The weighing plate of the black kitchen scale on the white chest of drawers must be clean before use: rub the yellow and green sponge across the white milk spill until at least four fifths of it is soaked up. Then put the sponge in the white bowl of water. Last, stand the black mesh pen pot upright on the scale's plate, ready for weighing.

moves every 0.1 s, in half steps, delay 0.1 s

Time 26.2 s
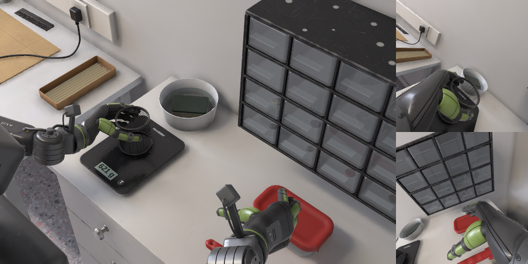C545 R520700398475558577595499532096t515488623i521606624m504606625r487607622l472604602e517728300 L456736482591540513514500401071t515495624i522410626m505407625r488408622l472410609e343710466

hold
hold
hold
Lt499490500i500505500m500503500r500503500
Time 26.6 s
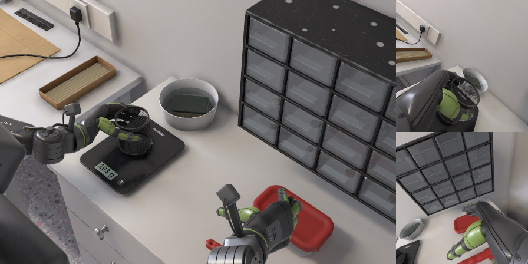C545 R520700398475558577595499532096t515488623i521606624m504606625r487607622l472604602e517728300 L456736482591540513515499401071t515495624i521410626m504407625r488408622l472410609e343710466

Lt500499500i500501500m500501500r500501500
Lt500502500i500498500m500498500r500498500l500499500
Lt500503500i500496500m500496500r500495500l501499500
Lt500510500i500491500m500490500r500493500l500491496
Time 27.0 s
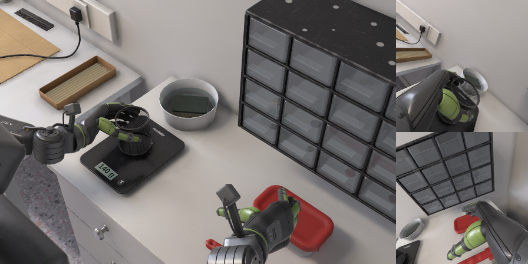C545 R520700398475558577595499532096t515488623i521606624m504606625r487607622l472604602e517728300 L456736482591540513515499401074t515497624i521409626m504407625r488408622l472410609e343710466

Lt501516498i500487498m500488500r500489500l500487494
Lt500513499l499488494
Lt500506499r500493500
Li500498500
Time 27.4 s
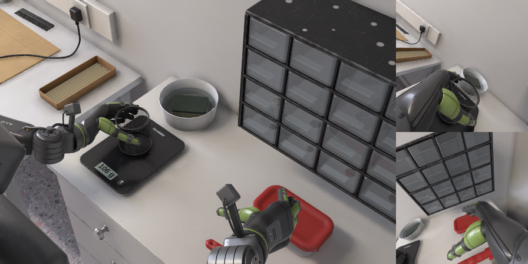C545 R520700398475558577595499532096t515488623i521606624m504606625r487607622l472604602e517728300 L456736482591540513515499401096t515511623i521396624m504395625r487397622l472398603e343710466

Lr500498500
Ll501501501
hold
Ll501500500
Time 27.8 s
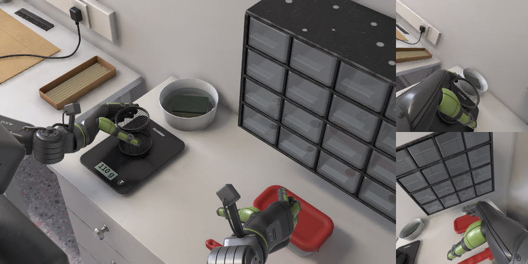C545 R520700398475558577595499532096t515488623i521606624m504606625r487607622l472604602e517728300 L456736482591540513515499401096t515512623i521394624m504394625r487393622l472396602e343710466

Ll500499500
hold
hold
L500490500
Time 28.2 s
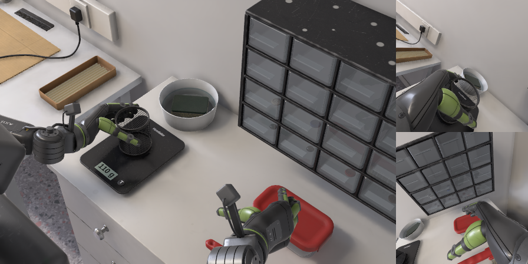C545 R520700398475558577595499532096t515488623i521606624m504606625r487607622l472604602e517728300 L456736482591540513515499401096t515512623i521394624m504394625r487393622l472396602e343710466

L499474499
L496450499
L494426497500500503500
L490412499500500511500
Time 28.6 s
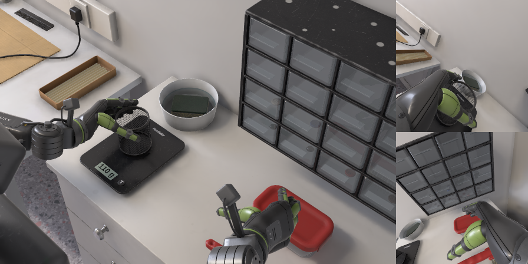C545 R520700398475558577595499532096t515488623i521606624m504606625r487607622l472604602e517728300 L456731482591540513515499401096t515512623i521394624m504394625r487393622l472396602e342708467

L482408496498500523500
L474414495496500530500e505442515
L473424493496500530500
L474438492496502527500
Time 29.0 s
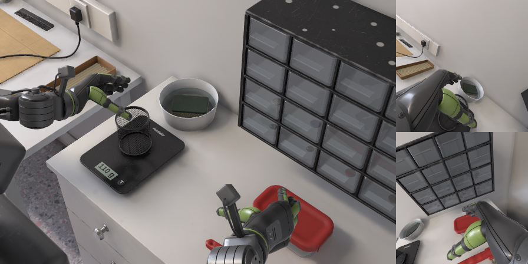C545 R520700398475558577595499532096t515488623i521606624m504606625r487607622l472604602e517728300 L452712482584553513515500401096t515512623i521394624m504394625r487393622l472396602e343697470

L480454495498502523500
L487470496497500514500
hold
L499496499
